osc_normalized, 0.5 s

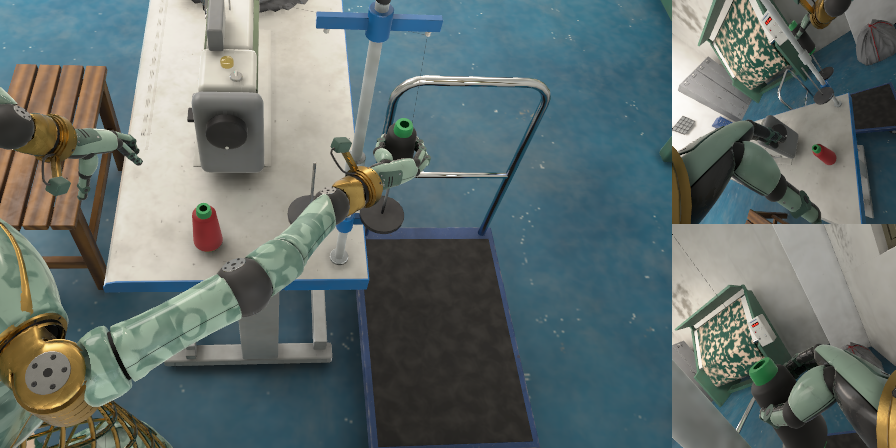R 700 -200 1143, 81 54 -24, 56 -83 0, 39, tips 13 12 104, 17 62 105, 3 64 106. L 321 74 1142, 0 0 -100, -100 0 0, 81, tips 13 10 103, 18 -89 104, 3 -89 105. Camera 61 -534 1941, 46 32 -83, 66 -74 8

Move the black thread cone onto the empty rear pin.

[0.000, 0.004, -0.233, 0.000, 0.000, 0.000, 0.40, 0.000, 0.000, 0.000, 0.000, 0.000, 0.000, 0.000, 0.000, 0.000, 0.001, 0.001, -0.236, 0.000, 0.000, 0.000, -1.00, 0.000, 0.000, 0.000, 0.000, 0.000, 0.000, 0.000, 0.000, 0.000]
